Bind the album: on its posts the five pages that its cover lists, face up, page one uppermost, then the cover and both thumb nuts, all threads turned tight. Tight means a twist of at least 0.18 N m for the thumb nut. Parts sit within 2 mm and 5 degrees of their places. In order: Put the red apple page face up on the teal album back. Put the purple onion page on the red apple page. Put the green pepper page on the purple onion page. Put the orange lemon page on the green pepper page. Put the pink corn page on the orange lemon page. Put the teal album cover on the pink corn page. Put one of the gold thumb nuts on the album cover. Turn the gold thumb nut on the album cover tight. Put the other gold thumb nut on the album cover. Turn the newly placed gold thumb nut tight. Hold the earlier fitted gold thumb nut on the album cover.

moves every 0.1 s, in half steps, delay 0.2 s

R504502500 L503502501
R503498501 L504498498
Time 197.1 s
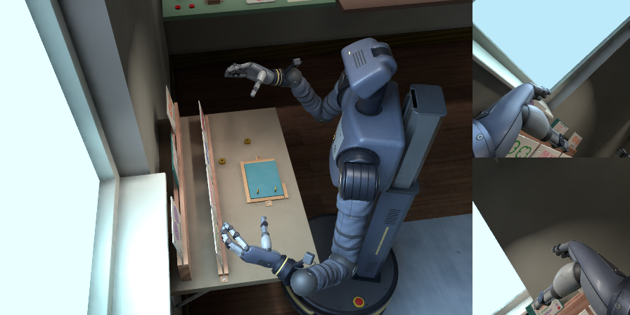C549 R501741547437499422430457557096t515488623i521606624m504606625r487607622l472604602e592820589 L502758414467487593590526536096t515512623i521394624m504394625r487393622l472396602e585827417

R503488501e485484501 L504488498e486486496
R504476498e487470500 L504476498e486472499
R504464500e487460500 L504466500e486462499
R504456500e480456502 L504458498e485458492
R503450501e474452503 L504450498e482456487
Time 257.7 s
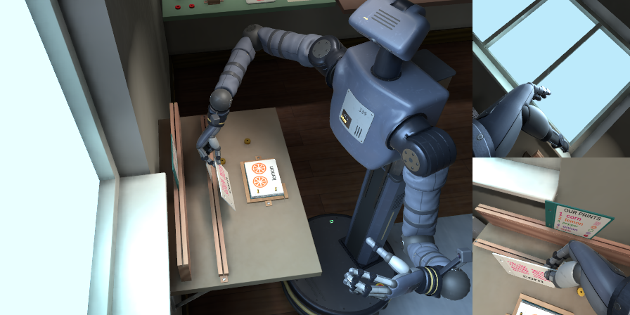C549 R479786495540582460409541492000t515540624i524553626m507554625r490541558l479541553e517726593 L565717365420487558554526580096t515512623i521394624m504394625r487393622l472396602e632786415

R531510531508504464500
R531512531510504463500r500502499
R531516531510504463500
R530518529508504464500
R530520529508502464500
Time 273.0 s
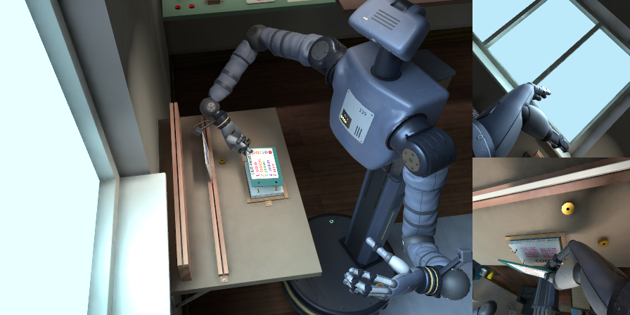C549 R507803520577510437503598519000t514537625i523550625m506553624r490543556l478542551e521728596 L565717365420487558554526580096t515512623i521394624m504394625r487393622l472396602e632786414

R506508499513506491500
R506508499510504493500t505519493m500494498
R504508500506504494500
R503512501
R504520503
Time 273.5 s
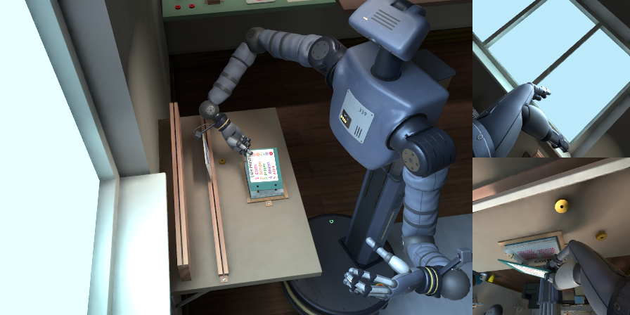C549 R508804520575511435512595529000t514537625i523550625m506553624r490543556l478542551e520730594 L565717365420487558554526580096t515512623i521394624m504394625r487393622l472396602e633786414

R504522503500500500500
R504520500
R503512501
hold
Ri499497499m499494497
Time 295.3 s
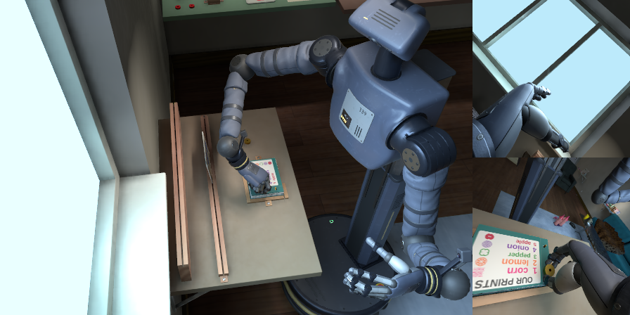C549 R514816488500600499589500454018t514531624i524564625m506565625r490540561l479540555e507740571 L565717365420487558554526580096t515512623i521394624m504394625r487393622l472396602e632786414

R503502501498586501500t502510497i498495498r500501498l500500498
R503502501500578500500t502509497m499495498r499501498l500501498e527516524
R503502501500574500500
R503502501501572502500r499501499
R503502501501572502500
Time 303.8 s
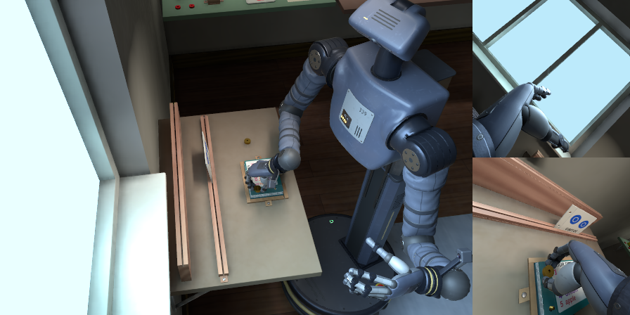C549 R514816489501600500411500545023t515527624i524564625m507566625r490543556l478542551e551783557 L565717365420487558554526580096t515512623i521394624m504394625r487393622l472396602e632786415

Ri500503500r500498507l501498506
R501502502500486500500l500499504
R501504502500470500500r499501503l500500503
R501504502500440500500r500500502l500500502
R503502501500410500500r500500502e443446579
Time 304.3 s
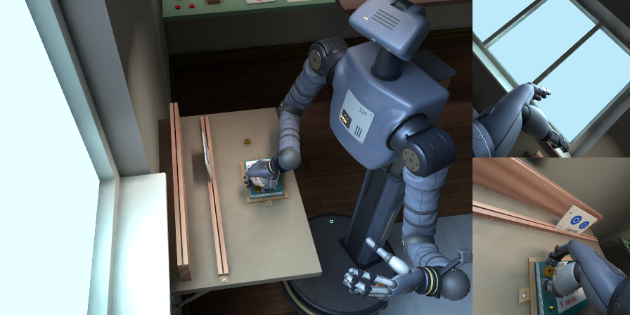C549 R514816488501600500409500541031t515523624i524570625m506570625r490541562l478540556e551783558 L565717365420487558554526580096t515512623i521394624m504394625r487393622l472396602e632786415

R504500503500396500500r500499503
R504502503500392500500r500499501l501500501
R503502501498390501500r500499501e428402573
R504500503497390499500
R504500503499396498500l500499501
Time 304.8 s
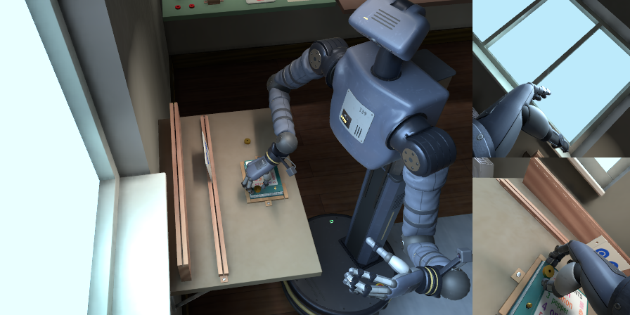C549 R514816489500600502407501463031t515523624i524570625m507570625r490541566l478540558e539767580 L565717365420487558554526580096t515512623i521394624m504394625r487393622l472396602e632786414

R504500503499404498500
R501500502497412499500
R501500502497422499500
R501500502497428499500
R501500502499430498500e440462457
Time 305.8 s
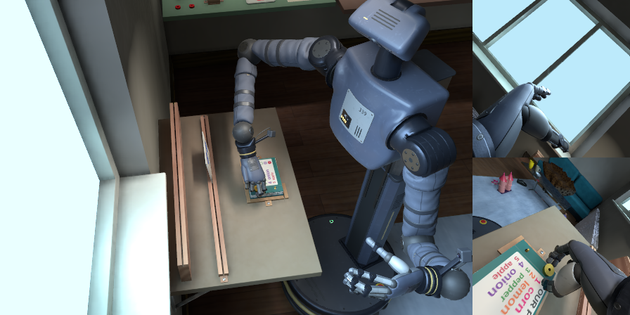C549 R514816489499600500542501409031t515523624i524570625m507570625r490540566l479539560e513735583 L565717365420487558554526580096t515512623i521394624m504394625r487393622l472396602e632786414

R504500498500392500500e455516397
R504500500500390500500
R503500501500390500500
R504502503503392501500t500505500i500496500m500496500e469504389
R504502503503392501500
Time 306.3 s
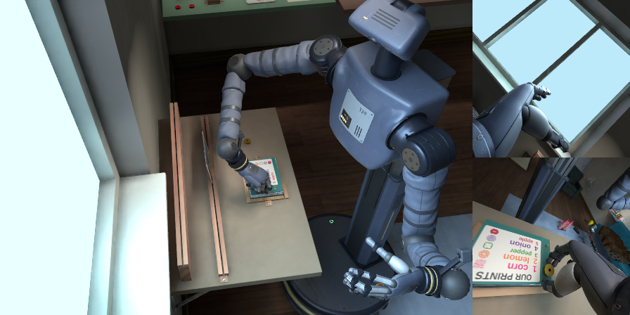C549 R514816488500600498598500482031t515523624i524570625m507570625r490540566l479539560e503738564 L565717365420487558554526580096t515512623i521394624m504394625r487393622l472396602e632786415

R503500501501402502500i500496500m500496500
R503502501501424502500t500504500i500495500m500496500
R503502501501460502500t500499500m500496500
R504502503501508502500t500499500i500499500m500501500
R501502502501552502500t501506498i499498499m500499499r500500499l500500499e502502517
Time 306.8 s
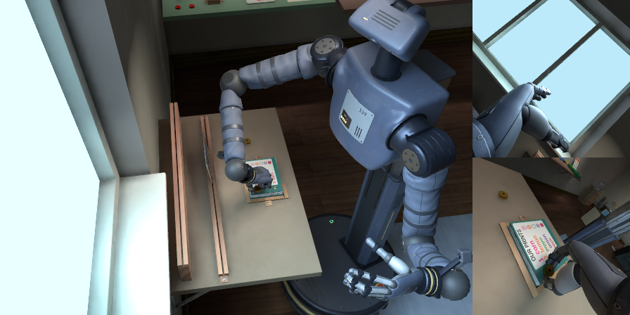C549 R514816488501600499574500567022t515528624i524566625m506565625r490540566l479539560e498738543 L565717365420487558554526580096t515512623i521394624m504394625r487393622l472396602e632786414

R501502502500584500500t501513497i499495498m500496498r500500497l501500497
R502502504500602500500
R504502503500608500500t501510498r500500497l501501497e519504572
R504502503498608501500t502510498i499494499m499494498r500500497l501501497
R504502503498606501500t502512497m499493498r500500497
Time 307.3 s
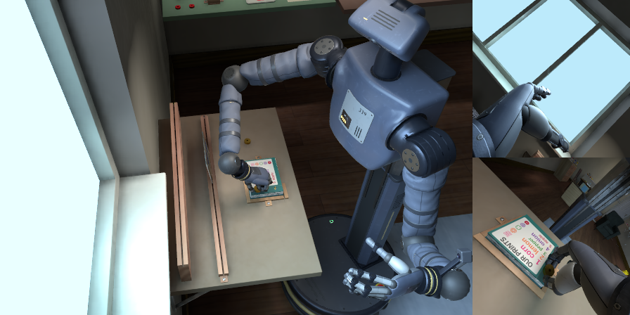C549 R514816488500600500598500521020t514530624i524564625m507565625r490540564l479539557e500739554 L565717365420487558554526580096t515512623i521394624m504394625r487393622l472396602e632786414

R503502501500606500500t502514496i499493498m499492497r500500497l500500498
R503502501500606500500t502515495r500500497l500500498e529488562
R503502501498600501500t502513496i499494498m500494498l500500498
R503502501500586500500t502514496m500493497r500501498l500501498
R503502501500576500500t502513496e523510526
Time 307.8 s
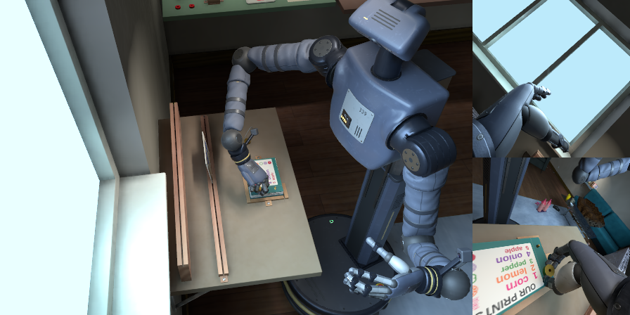C549 R514816489500600500569500428019t514530624i524563625m506564625r490540559l479540554e509736577 L565717365420487558554526580096t515512623i521394624m504394625r487393622l472396602e632786414

R503502501500572500500t502509498i499495499m500495498r500501499l500501499
R503502501500568500500r499501499l500501499
R503502501501568502500
R504502500501574502500r499501499
R504502500501580502500
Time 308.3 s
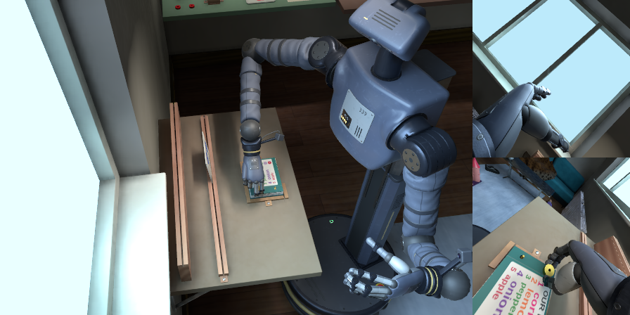C549 R514816489500600500503500400019t515530624i524564625m506564625r490541557l479541551e518738588 L565717365420487558554526580096t515512623i521394624m504394625r487393622l472396602e632786414

R503502501499588503500t501512497i499495498m500494498r500502499
R502502499499598503500t501513496i499494498
R500502500500606500500t501515496i499493498m499493498
R500502500501608502500m499493497
R500502500501608502500
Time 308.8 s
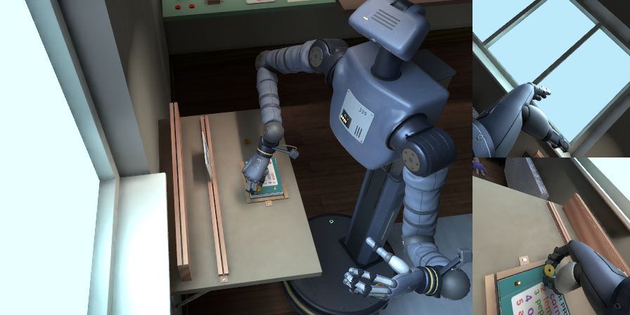C549 R514816489500600501430500428019t515529624i524563625m507564625r490543556l478542551e531754588 L565717365420487558554526580096t515512623i521394624m504394625r487393622l472396602e632786414

R500502500501608502500t502516495
R501502502503602501500t501511497i499496499m500496499e535572383
R501500502503580501500t500503499i500499500m500499500
R502500499503554501500t500499500i500501500m500501500
R503502501502526499500t500498500i500503500m500503500
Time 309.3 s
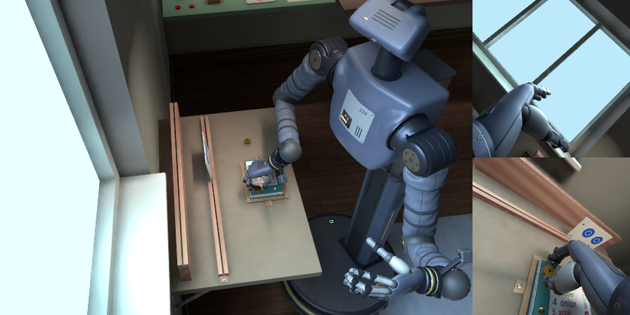C549 R514816489500600500402500521019t514529624i524563625m506563624r490543556l478542551e547779565 L566717365420487558554526580096t515512623i521394624m504394625r487393622l472396602e632786414

R503502501t501497500i500504500m500504500
Rt501496500i500505500m500504500
hold
Ri500503500r500499502l500499501
R502502499501496502500m500501500r500498506l501498505
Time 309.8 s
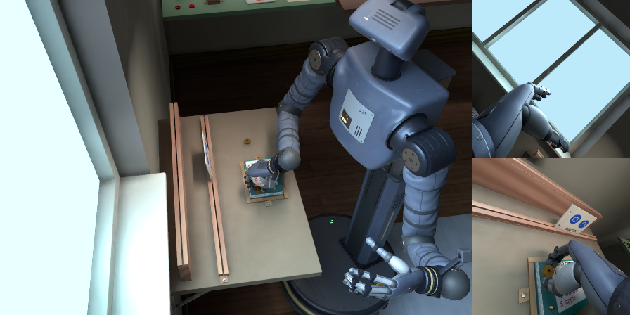C549 R514816489501600501411500545027t514525624i524567625m506568625r490543556l478542551e550783557 L565717365420487558554526580096t515512623i521394624m504394625r487393622l472396602e632786414

R503502501501482502500r500499504l500498504
R501502502500460500500r500497504
R501502502500430500500r500498504l501498503e453460560
R501502502498410501500l501499503
R502502504497402499500
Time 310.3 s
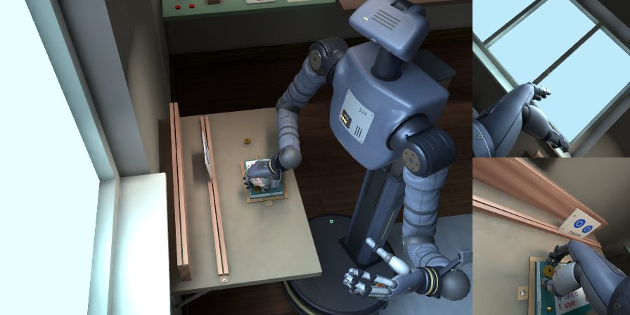C549 R514816488500600501405500531031t515523624i524570625m506570625r490541561l478539555e548781562 L565717365420487558554526580096t515512623i521394624m504394625r487393622l472396602e632786414

R504502503499400498500r500501502e437416577
R504500500500398500500l500500501
R503500501498398501500
R504502503497400499500l500501501
R504502503499404498500l500501501
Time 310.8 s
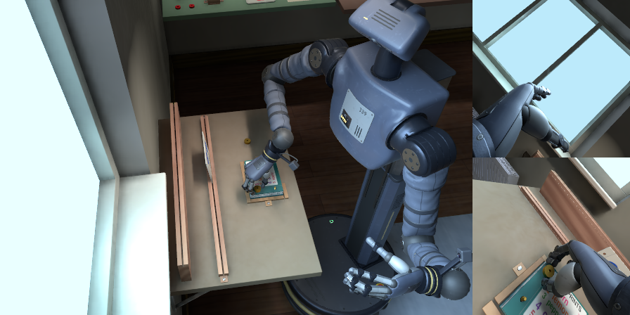C549 R514816488500600502418501443031t515523624i524570625m506570625r490540565l479538558e534761584 L565717365420487558554526580096t515512623i521394624m504394625r487393622l472396602e632786414

R501500502499412498500
R500498500497422499500
R500498500497428499500e435448465
R501500502498432501500
R500502500500434500500
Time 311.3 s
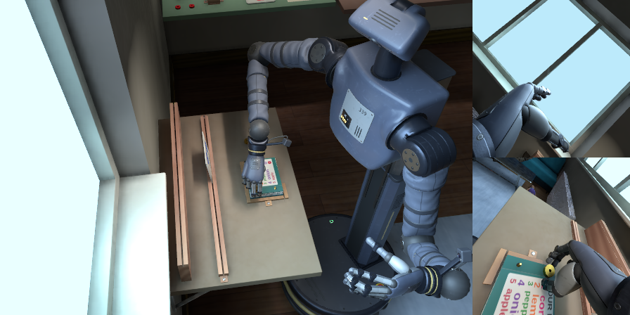C549 R514816489499600501490501401031t515523624i524570625m506570625r490540566l478539559e521741589 L565717365420487558554526580096t515512623i521394624m504394625r487393622l472396602e632786414

R502502499502430499500
R504500498500422500500
R504500500499416498500
R504500500499408498500
R504500500500402500500e459518408
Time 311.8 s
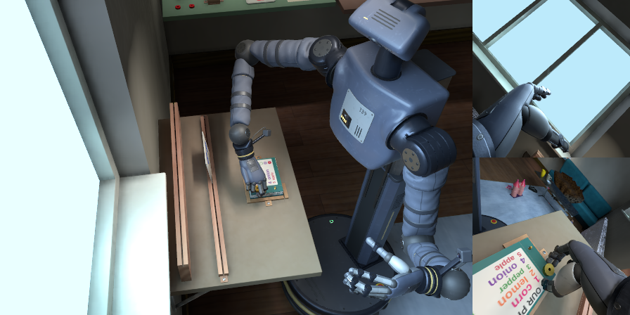C549 R513816489499600500554501416031t515523624i524570625m506570625r490540566l478539559e510735580 L565717365420487558554526580096t515512623i521394624m504394625r487393622l472396602e632786415

R504500500500400500500
R503500501500400500500
R503502501502400499500e470506394
R504502503503398501500t500505500i500495500m500496500
R503502501501398502500
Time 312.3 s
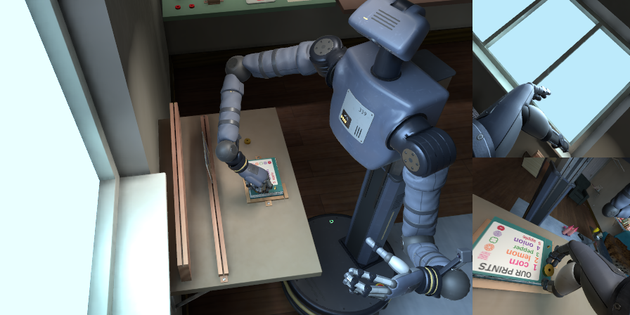C549 R514816488500600498600500492031t515523624i524570625m506570625r490540566l478539559e502738561 L565717365420487558554526580096t515512623i521394624m504394625r487393622l472396602e633786414

R503502501501408502500i500495500m500496500e487496414
R503502501501426502500t500504500i500495500m500496500
R503502501501458502500t500501500m500496500
R504502503501506502500t500499500i499500500m500499500
R502502504500546500500t500505499i499496499m500499500
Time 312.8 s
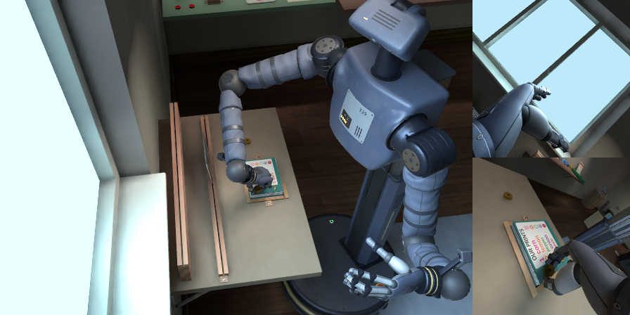C549 R514816488501600499570500571022t515528624i524565626m506565625r490540566l478539559e497737541 L565717365420487558554526580096t515512623i521394624m504394625r487393622l472396602e632786414

R501502502500578500500t501512497i498493498m500497498r500500497l501500497
R501502502500594500500t502516496i499492498m500494498e511506553
R502502504500600500500m500493497r500500497
R504502503498600501500t503515495i499491497r500500497l501500498
R504502503498600501500l501500498e522500570
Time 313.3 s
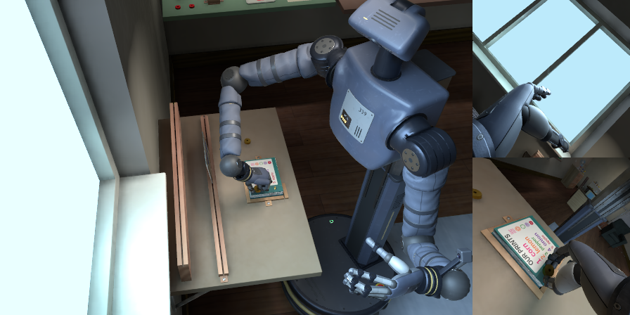C549 R514816488501600500595500532019t514530624i524564626m506564625r490540564l479539557e499738550 L565717365420487558554526580096t515512623i521394624m504394625r487393622l472396602e632786414

R504502503500600500500r500500497l500500498
R504502503500600500500t504515496r500500497l500500498
R504500503498598501500
R504500503498594501500r500501497l500501498e523488547
R504502503501586502500
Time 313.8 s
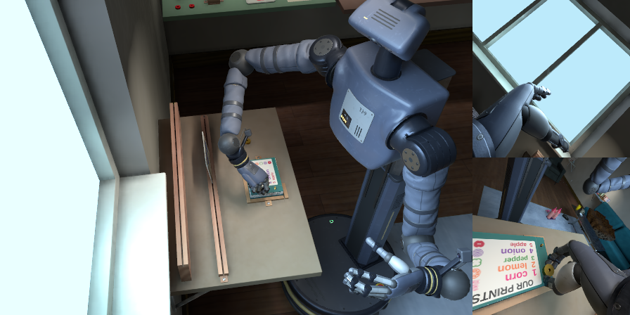C549 R514816489500600500581500441018t514530624i524563625m506563624r490540560l479539554e507737573 L565717365420487558554526580096t515512623i521394624m504394625r487393622l472396602e632786415

R505502502501576502500
R507502501498568501500t503513496i498492498m500495498r499501499l500501499
R507502501498566501500t502510497i498494498m500497499l500501499
R506502499500566500500t502511497i498493498r500501499
R506502499500566500500t502513496m499496498r500502499l500501499
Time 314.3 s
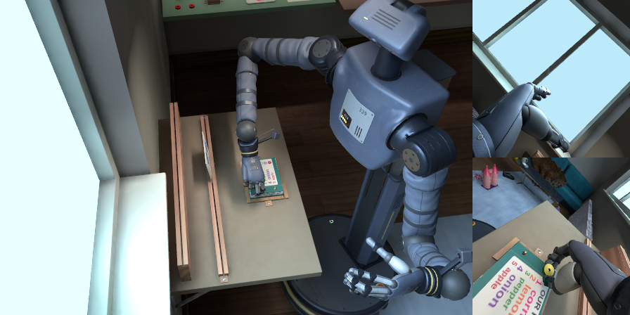C549 R514816489499600500517500401018t515530624i524564625m506563624r490541557l478541552e515734586 L565717365420487558554526580096t515512623i521394624m504394625r487393622l472396602e632786415

R504502500500570500500t503515496i499491498m499495498
R504502498500580500500m500494498
R504502498501590502500t503515495i499491497
R504502498501596502500m500495498
R502502499501600502500e528590435
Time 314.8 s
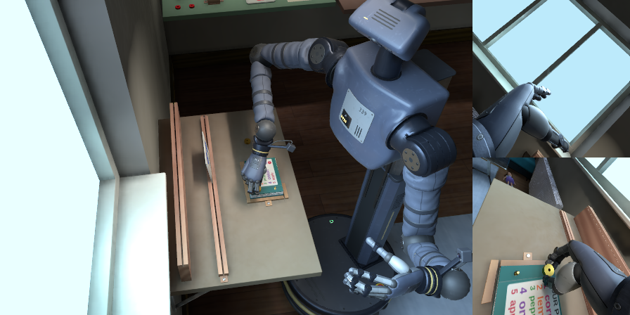C549 R514816489500600501452501412018t515530624i524564626m506563624r490543556l478542551e526746590 L565717365420487558554526580096t515512623i521394624m504394625r487393622l472396602e632786414

R502500499501600502500
R502500499501600502500
R502500499503602501500
R502500499503594501500t502510497i499496499m500498499e528568392
R502500499503574501500t500502500i500499500m500499500
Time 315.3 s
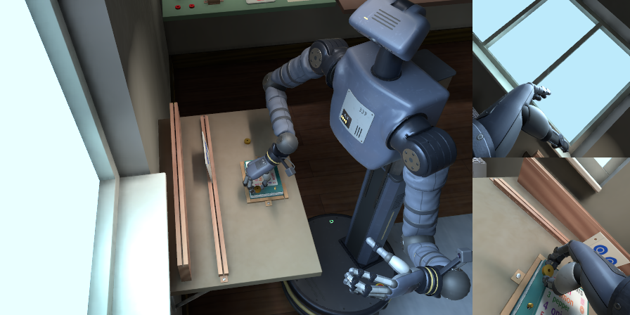C549 R514816489500600500401500487018t515529624i524563625m506562624r490543556l478542551e538770575 L565717365420487558554526580096t515512623i521394624m504394625r487393622l472396602e632786414

R499500498503550501500t500499500i500501500m500501500e522532431
R500500500502524499500t500498500i500503500m500503500
Rt501498500i500505500m500504500
R502502499500500500500t501498500i500505500m500505500
Rt501498500m500503500
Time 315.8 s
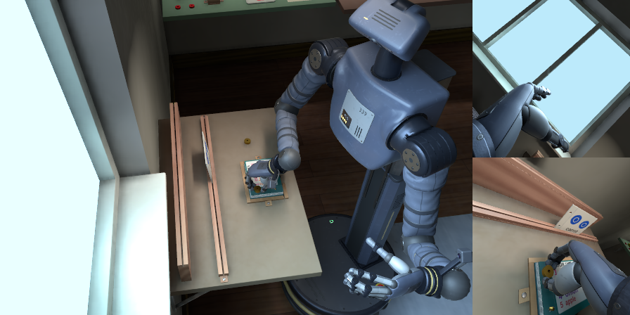C549 R514816489500600501411500545023t514526624i524564625m506563624r490543556l478542551e547781558 L565717365420487558554526580096t515512623i521394624m504394625r487393622l472396602e632786414

hold
R504502500500494500500
R504502500500480500500i500501500m500502501r500498504l500498503
R503502501500458500500r500499504l500499503
R501502502501428502500m500502501r500498507l501498506
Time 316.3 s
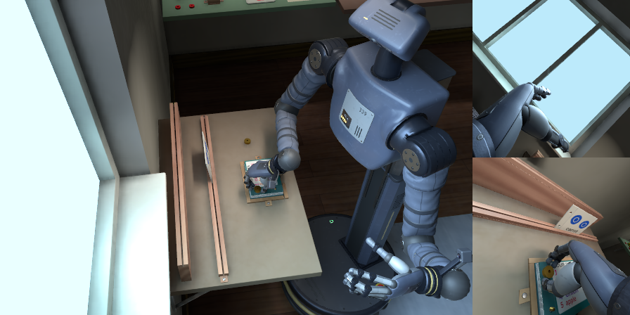C549 R514816488501600500410500544030t515523624i524569625m506568624r490543556l478542551e547781558 L565717365420487558554526580096t515512623i521394624m504394625r487393622l472396602e632786415

R501502502500406500500l501499502
R504502503500400500500r500500504l501498503e437422582
R504500503498400501500r500500502l501499503
R503500501499400498500r500500502
R503502501499398498500m500501500
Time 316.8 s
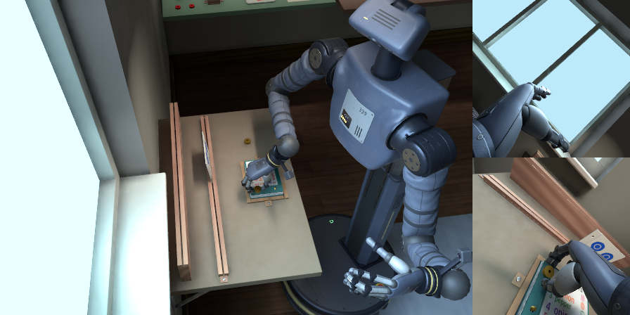C549 R514816488500600501403500476031t515523624i524570625m506570625r490541563l479539556e538769577 L565717365420487558554526580096t515512623i521394624m504394625r487393622l472396602e632786415

R504502503497398499500r500500502l500500501
R502500504497404499500
R501500502497416499500
R501500502499426498500
R501500502500430500500
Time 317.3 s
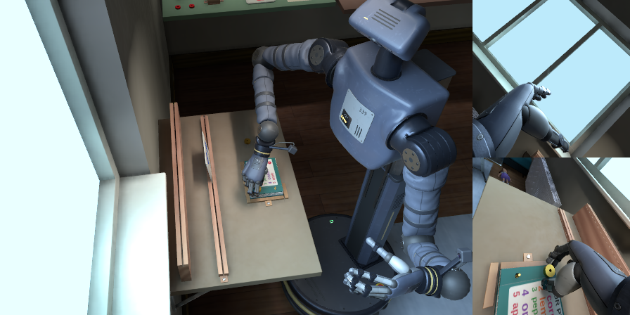C549 R514817488499600501463501407032t515523624i524570625m506571625r490541566l479539559e525746590 L565717365420487558554526580096t515512623i521394624m504394625r487393622l472396602e632786415

R500500500498432501500e437456455
R502502499499434498500
R500500500500430500500
R504500498500424500500
R504500500500416500500
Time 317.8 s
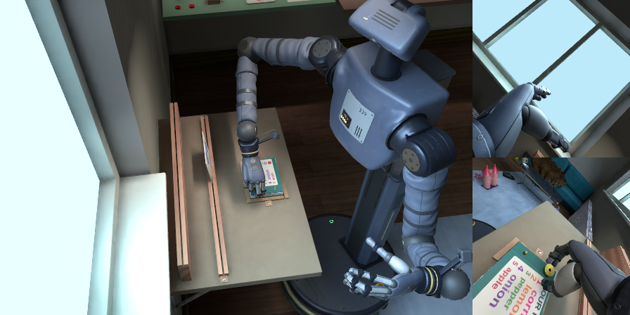C549 R514817489499600500529500404032t515523624i524570625m506571625r490541566l479539559e512733584 L565717365420487558554526580096t515512623i521394624m504394625r487393622l472396602e632786414

R504500500499408498500
R504500500499402498500
R504500500500398500500e463516397
R504502500501398502500
R503502501501400502500e470502394
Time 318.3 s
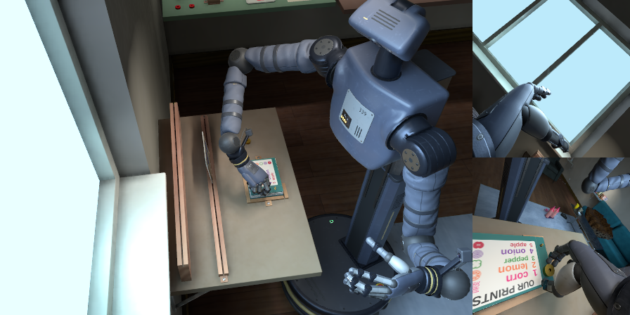C549 R514816489500600499590500456032t515523624i524570625m506571625r490541566l479539559e504736569 L565717365420487558554526580096t515512623i521394624m504394625r487393622l472396602e633786414

R503502501503400501500t500505500i500496500m500495500
R503500501503398501500
R504502503501406502500t500505500i500496500m500495500
R502502504501426502500t500504500i500496500m500495500e492494431
R503502501501458502500t500504500i500496500m500495500
